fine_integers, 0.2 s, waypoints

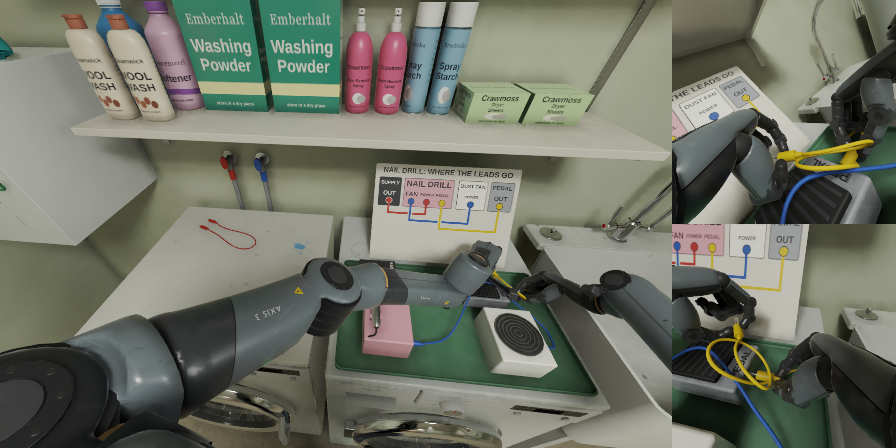R 653 -338 24, -9 54 -84, 99 9 -5, 0, tips 21 42 122, 25 59 123, 6 44 75, -13 41 67. L 693 -239 63, 34 -29 -89, -87 27 -42, 0, tips 15 -34 105, 25 -57 109, 6 -45 63, -14 -43 56. Base. Camera 125 26 628, 72 23 -66, 31 -95 0
65325,-33806,2378,-18016,-19373,-4739,0,2105,4156,12209,2459,5858,12289,560,4393,7476,-1313,4051,6671,69251,-23904,6320,-17000,24131,-6804,13,1510,-3410,10520,2480,-5667,10948,560,-4479,6339,-1354,-4262,5645,0,0,0

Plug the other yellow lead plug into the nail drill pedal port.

65406,-33139,1923,-18053,-19245,-4662,0,2215,4151,12311,2360,4875,11926,560,4389,7409,-1312,4046,6601,69455,-23952,5322,-16965,23999,-7076,0,1790,-3793,10463,2381,-4939,10533,560,-4487,6340,-1339,-4226,5679,-2,0,5
